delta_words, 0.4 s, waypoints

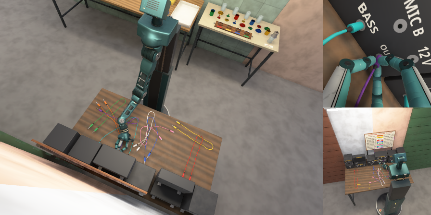R -189 1336 309, -31 34 -89, -87 -47 12, 8, tips 0 -12 151, 9 5 149, -12 7 151. Base. Camera 1374, 10 88 47, 99 -11 0

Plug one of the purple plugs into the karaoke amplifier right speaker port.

R away 2 tipright 1 close 1t500499500i501500500m499500500 B500500500
